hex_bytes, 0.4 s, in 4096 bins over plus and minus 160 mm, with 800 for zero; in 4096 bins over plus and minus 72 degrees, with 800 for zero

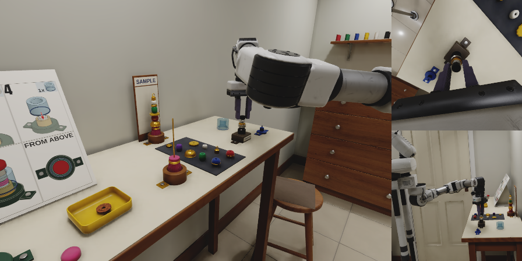R 167 196 745, 1 100 0, -99 1 -17, 25. Camera 291, 0 32 95, 100 0 0

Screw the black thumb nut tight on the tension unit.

7FE7FD8058027FC4FAC5D
